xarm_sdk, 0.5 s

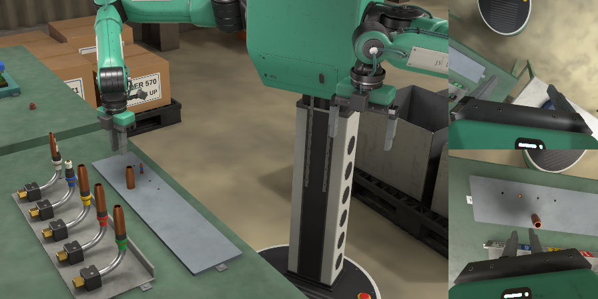R 426 -417 116, 0 0 -100, 13 99 0, 24. L 426 281 331, 0 0 -100, 0 100 0, 110. Base. Camera 1501 606 884, -75 -47 -47, -52 85 -1
right.set_servo_cartesian([426.4, -417.3, 115.6, -179.9, 0.3, 172.7])
right.set_gripper_position(186)
left.set_servo_cartesian([425.6, 281.0, 331.2, 179.9, -0.1, -179.9])
left.set_gripper_position(850)
base.move(0.0, 0.0, 0.0)

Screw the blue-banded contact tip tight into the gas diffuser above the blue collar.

right.set_servo_cartesian([356.7, -403.7, 69.0, -179.9, 0.2, 172.2])
left.set_servo_cartesian([425.7, 280.9, 331.2, 179.9, -0.1, -179.9])
base.move(0.0, 0.1, 0.0)
